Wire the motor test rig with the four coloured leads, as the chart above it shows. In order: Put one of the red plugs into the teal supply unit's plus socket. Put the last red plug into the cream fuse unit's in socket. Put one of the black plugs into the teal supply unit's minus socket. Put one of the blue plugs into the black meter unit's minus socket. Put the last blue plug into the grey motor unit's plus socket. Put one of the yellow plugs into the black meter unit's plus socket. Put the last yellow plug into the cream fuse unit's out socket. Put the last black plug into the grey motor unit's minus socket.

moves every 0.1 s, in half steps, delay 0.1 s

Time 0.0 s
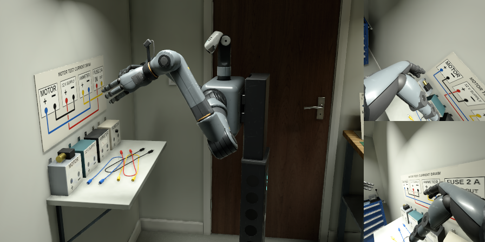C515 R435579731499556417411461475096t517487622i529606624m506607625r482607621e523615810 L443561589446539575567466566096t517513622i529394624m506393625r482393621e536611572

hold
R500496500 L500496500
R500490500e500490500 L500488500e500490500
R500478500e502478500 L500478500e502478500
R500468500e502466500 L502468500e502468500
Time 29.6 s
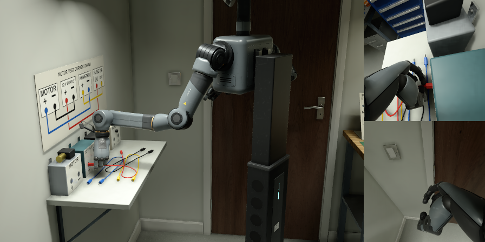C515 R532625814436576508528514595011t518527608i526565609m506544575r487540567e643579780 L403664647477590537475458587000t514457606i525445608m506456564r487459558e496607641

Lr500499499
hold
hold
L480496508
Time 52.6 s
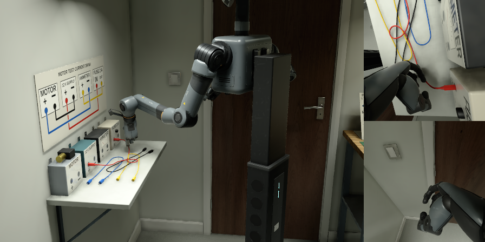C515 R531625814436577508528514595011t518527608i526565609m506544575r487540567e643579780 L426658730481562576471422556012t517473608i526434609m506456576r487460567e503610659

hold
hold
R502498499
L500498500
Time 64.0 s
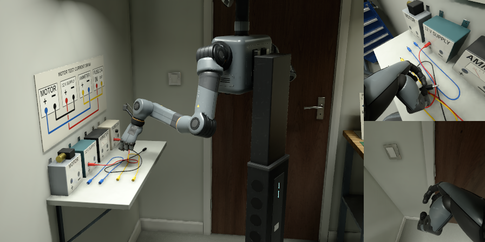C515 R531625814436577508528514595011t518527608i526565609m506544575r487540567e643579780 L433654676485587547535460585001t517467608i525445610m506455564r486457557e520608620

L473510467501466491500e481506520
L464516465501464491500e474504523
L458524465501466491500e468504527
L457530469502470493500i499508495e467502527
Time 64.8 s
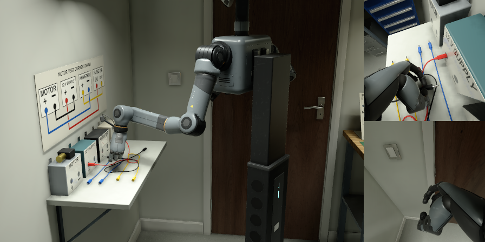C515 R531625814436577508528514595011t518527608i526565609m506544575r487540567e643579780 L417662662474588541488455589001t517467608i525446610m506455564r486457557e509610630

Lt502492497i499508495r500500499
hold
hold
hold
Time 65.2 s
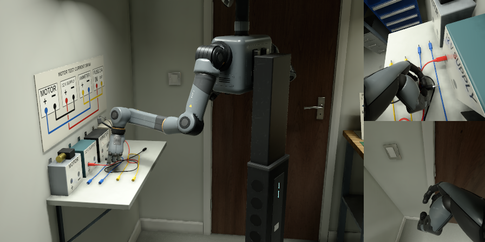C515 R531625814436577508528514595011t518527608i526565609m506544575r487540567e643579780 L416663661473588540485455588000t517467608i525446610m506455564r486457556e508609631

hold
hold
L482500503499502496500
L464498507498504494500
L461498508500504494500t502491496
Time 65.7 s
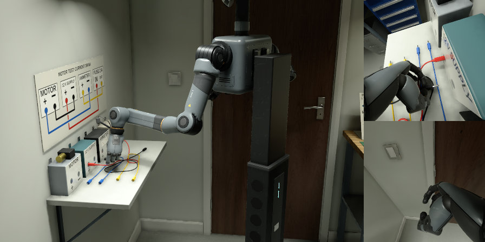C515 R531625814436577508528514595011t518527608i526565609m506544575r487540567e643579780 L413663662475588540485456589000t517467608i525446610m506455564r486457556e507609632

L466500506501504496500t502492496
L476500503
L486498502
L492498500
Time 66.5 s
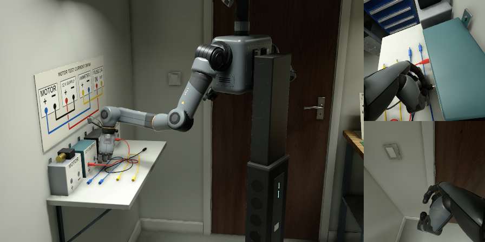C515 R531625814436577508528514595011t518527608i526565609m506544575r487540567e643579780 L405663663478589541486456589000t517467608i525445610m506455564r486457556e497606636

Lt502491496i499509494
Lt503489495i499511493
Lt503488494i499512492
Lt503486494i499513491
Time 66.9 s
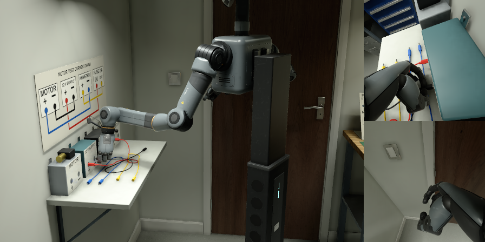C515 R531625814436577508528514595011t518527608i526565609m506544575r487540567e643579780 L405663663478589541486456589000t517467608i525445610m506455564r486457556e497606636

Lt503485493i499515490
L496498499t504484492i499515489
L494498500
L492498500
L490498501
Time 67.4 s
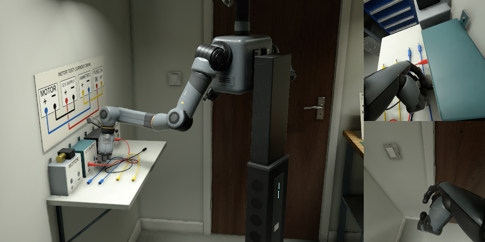C515 R531625814436577508528514595011t518527608i526565609m506544575r487540567e643579780 L405663663478589541486456589000t517467608i525445610m506455564r486457556e497606636

L488498502
L489498504
L490498503
hold
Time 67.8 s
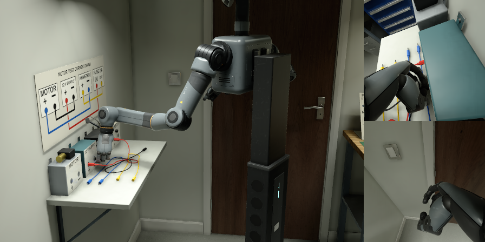C515 R531625814436577508528514595011t518527608i526565609m506544575r487540567e643579780 L403663663479589540486456589000t516466608i525445610m506455564r486457556e495606637

hold
hold
hold
L493500504
L490498503
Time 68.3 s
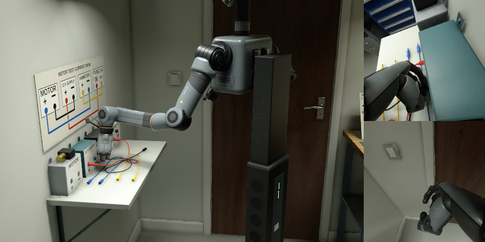C515 R531625814436577508528514595011t518527608i526565609m506544575r487540567e643579780 L403663663478589540486456589000t516466608i525445610m506455564r486457556e495606637

L488496502
L486496502
L487498504
hold
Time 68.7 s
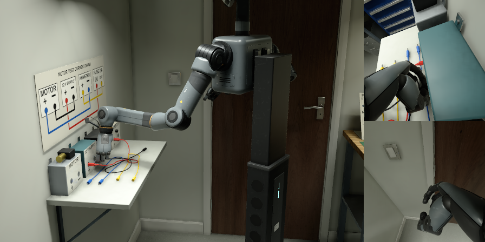C515 R531625814436576508528514595011t518527608i526565609m506544575r487540567e643579780 L403663663479589540486456589000t515466607i525445610m506455564r486457556e494605637

hold
L493498504t505488495i499512492
L497498503t502496499i500505498
L501500502t500501500i500499500
L505500503t500502500
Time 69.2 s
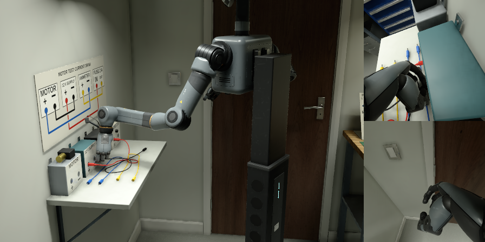C515 R531625814436577508528514595011t518527608i526565609m506544575r487540567e643579780 L403663663478589540486456589000t515466608i525445610m506455564r486457556e495605637

L513502502499494498500t500503500i500498500
L521502502499490496500t500503500i500498500
L524502503498488494500t500506500i500493499m500500502r500501502
L521502502498488494500t501505500i501490498m500501505r500501505
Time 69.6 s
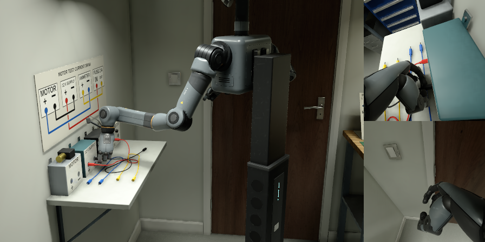C515 R531625814436577508528514595011t518527608i526565609m506544575r487540567e643579780 L406663664478589539481457588004t515469608i525442610m506455564r486457556e496606638

R500500500 L513502500499492496500t502502500i501492499m500502507r500502508
L506502498i500497500m500501507
Li500501500m500500506r500501505
Lr500500503
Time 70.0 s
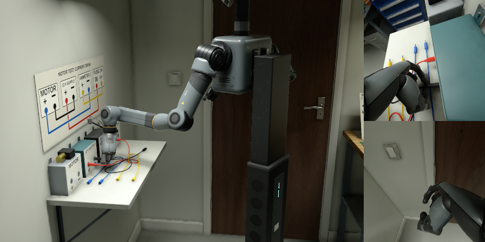C515 R531625814436577508528514595011t518527608i526565609m506544575r487540567e643579780 L408663664478590537476458587010t517472608i526434609m506457571r487460564e497607639

Lt501497500i500503500m500500503
R500500500 Lt500496500i499505500
Lm500500501r500500501
Li500505500
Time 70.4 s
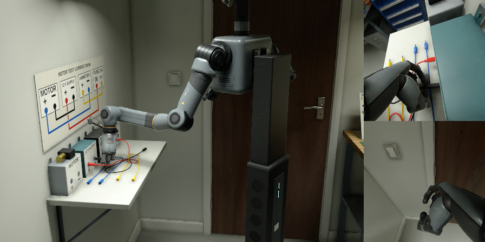C515 R531625814436577508528514595011t518527608i526565609m506544575r487540567e643579780 L408663664478590537476458587006t517469608i525438609m506457575r487460566e497607639

Lt500499500i499505500
Lt500499500i499505500
Lt500497500i499505500
Lt500496500i499505500
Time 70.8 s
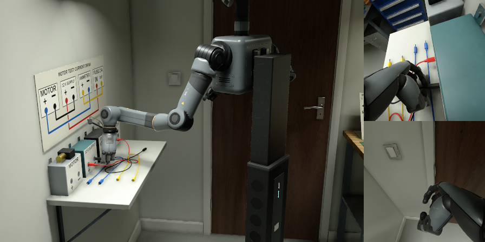C515 R530625814436577508528514595011t518527608i526565609m506544575r487540567e643579780 L408663664478590537476458587001t517468608i525444609m506457575r487460567e497607639

Lt500496500i499505500
Lt500496500i500500499
L499500503t500496500i500499499
R501500502 L491500505t501496498i500506497m500500499
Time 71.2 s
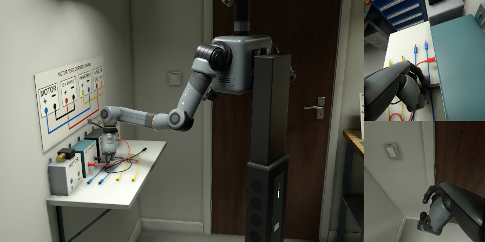C515 R530625814436577508528514595011t518527608i526565609m506544575r487540567e643579780 L408663663478590537476458587000t517464608i525446609m506457575r487460567e498607638

L485500505t501495497i499509496m500500497r500500497
L483498505t501497498i499508497
L481498508t502498499i500506498m500500497r500500497
L478498509
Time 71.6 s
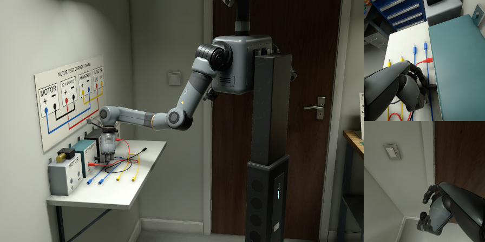C515 R531625814436576508528514595011t518527608i526565609m506544575r487540567e643579780 L407663663478590537475458587000t516462607i524447609m506456572r487460564e496606639

L474498510
L472498511
L468498510t502497498i500507497e480490502
L474500510t501496498i499508496
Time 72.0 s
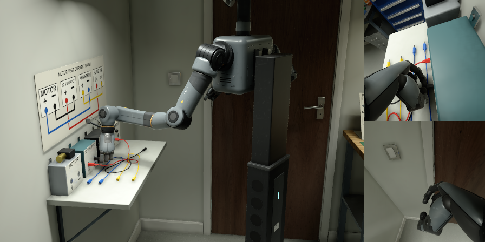C515 R531625814436576508528514595011t518527608i526565609m506544575r487540567e643579780 L406663664478590537475459587000t516462607i524447609m506456571r487460563e494606640

L474498512
R492502502 L473498513t502495498i499509496m500500499r500499499
hold
Lt502494497i499510495m500500498r500500499
hold
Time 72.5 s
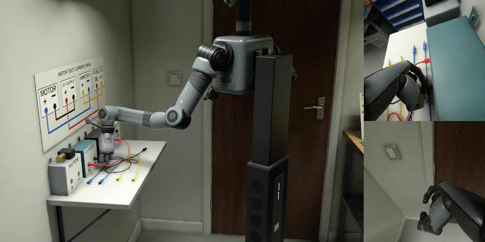C515 R532624813436576508528514595011t518527608i526565609m506544575r487540567e643579780 L406663664478591537475459587000t516462607i525446609m506456570r487459562e494605640

L474498512t502493496i499511494r500500499
L480498508
L487500506t502492495i499513493m500500499r500499499
L493500504
L499500503t503491495i499513492r500500499
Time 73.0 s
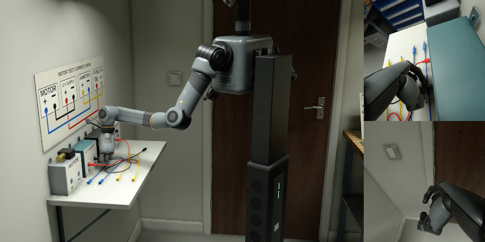C515 R531625814436576508528514595011t518527608i526565609m506544575r487540567e643579780 L406663664478590537475458587000t516462607i525446609m506456569r487459561e494606639

L501498502
R496500501 L504498499t503489494i499514491m500499499r500500499
R498500501
Lt503487493i499515491r500500499
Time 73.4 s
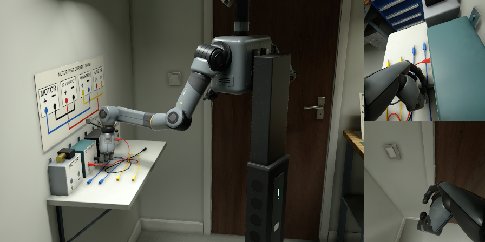C515 R531625814436577508529514595011t518527608i526565609m506544575r487540567e643579780 L406663663478590537476458587000t516462607i524448609m506456568r487459560e496606638

hold
Lt504486492i499516489m500500499r500500499
L503500501t504485492
L504500501t503491494i499509492m500501501r500500501
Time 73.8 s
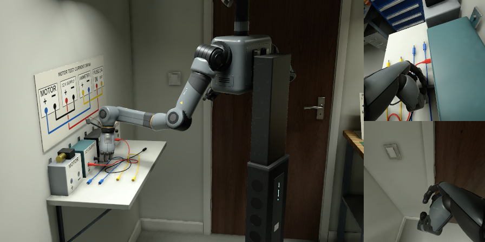C515 R530625814436577508529514595011t518527608i526565609m506544575r487540567e643579780 L406663663478590537476458587000t516463608i524448610m506455567r487459560e496606638

Lt501502500i500496498m500501505r500501505
L504498501t501509501i501487499m500501508r500501506
L508494500t501511501i502486500m500500506r500501506
L519484492i501489501
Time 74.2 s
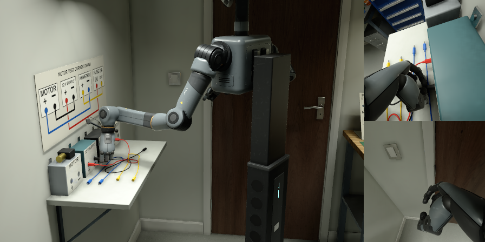C515 R530625814436577508528514595011t518527608i526565609m506544575r487540567e643579780 L407663663478590537476458587000t517465608i525444608m506457571r487459563e496606638

L533476485t500504500i500496501
R502500499 L545476484t500501499m500500501
L548478485
L532486490
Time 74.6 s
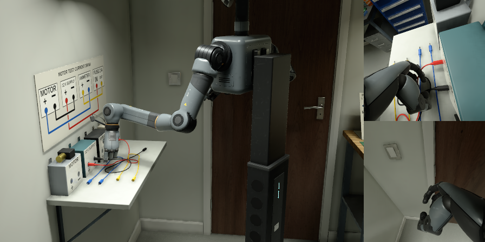C515 R530625814436577508528514595011t518527608i526565609m506544575r487540567e643579780 L413659661478590537476458587012t517473608i526434609m506456574r487460567e502608635

hold
hold
hold
hold
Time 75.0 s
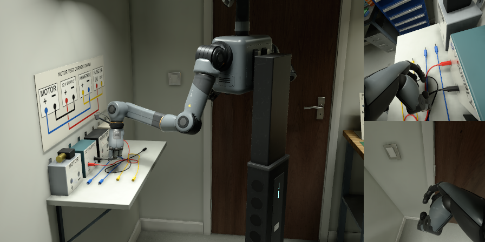C515 R531625814436577508528514595011t518527608i526565609m506544575r487540567e643579780 L417657660478590537476458587012t517473607i526434609m506457575r487460567e506609633

hold
hold
hold
L505482509499508504500e507498487
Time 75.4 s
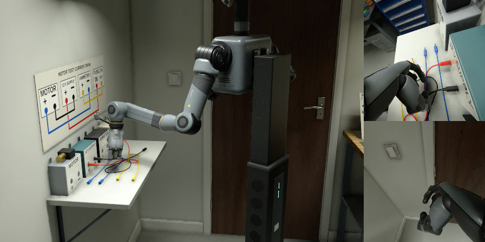C515 R531625814436577508528514595011t518527608i526565609m506544575r487540567e643579780 L417657660478590537476458587012t517473607i526434609m506457575r487460567e506609633

L512464519499516511500e514498479
L519446528498524515500
L523438533499530517500
L524438537500532519500
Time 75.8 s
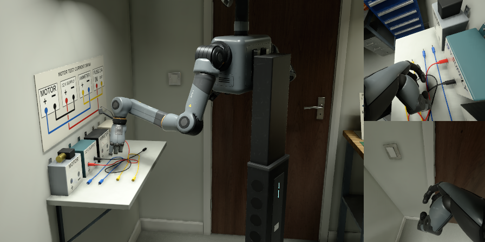C515 R530625814436577508528514595011t518527608i526565609m506544575r487540567e643579780 L419650663476589539488457590012t517473607i526434609m506457575r487460567e508609630

L524448537498534520500
L522458537498534520500
L520468538498532520500
L520476538498532520500e517490467
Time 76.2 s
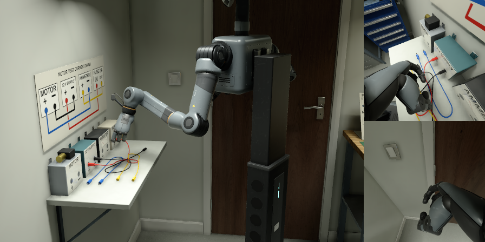C515 R531625814436577508528514595011t518527608i526565609m506544575r487540567e643579780 L424639671474586544517459590012t517473607i526434609m506457575r487460567e513609624

L522480537498534520500e516488464
L524480537500534519500e517488467
L522480537500532519500e516488470
L520480538500532519500
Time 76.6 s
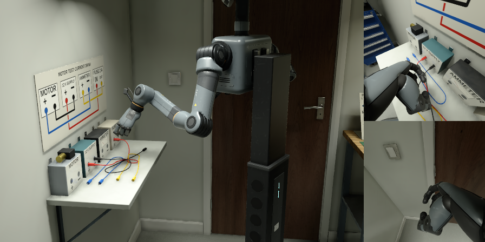C515 R531625814436577508528514595011t518527608i526565609m506544575r487540567e643579780 L429634680473583550544465583012t517473607i526434609m506457575r487460567e517606617

L520480538498534520500
L522480537498534520500
L522482537500532519500
L520482536500530519500
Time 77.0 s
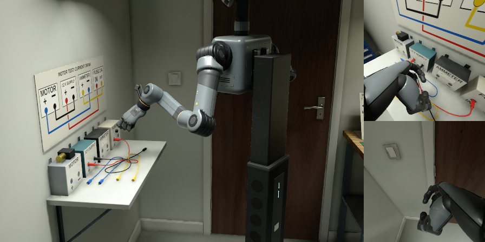C515 R531625814436577508528514595011t518527608i526565609m506544575r487540567e643579780 L433629688475580555567474569012t517473607i526434609m506457575r487460567e519603612

L518482532499530517500e498484473
L515486527498524513500e495484478
L510490520499518511500e498488486
L505494511
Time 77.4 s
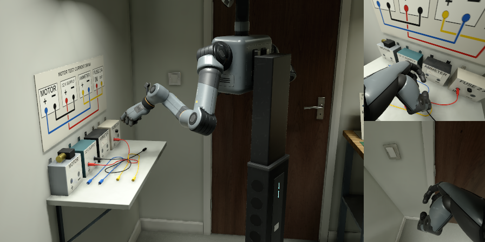C515 R531625814436577508528514595011t518527608i526565609m506544575r487540567e643579780 L437626695477577559583484553012t517473607i526434609m506457575r487460567e519600607

L501498502501504502500
L500500500
L500500500
B500500501
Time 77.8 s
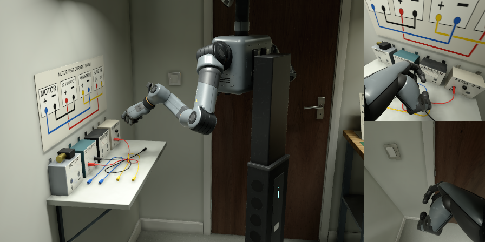C515 R531625814436577508528514595011t518527608i526565609m506544575r487540567e643579780 L438625697478577560586486549012t517473607i526434609m506457575r487460567e519600606

B500500504
B500500511
B500500519
B500500528
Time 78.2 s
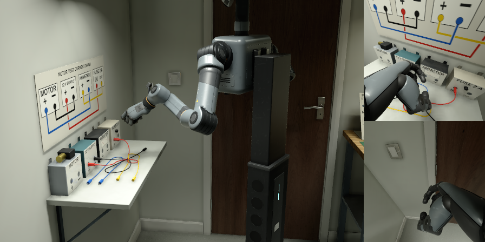C515 R528625813436577507527514595011t518527608i526565609m506544575r487540567e642579781 L438625694477577560585486551012t517473607i526434609m506457575r487460567e520600605

R498500499 L499500496 B500500534
B500500541
B500500547
B500500554
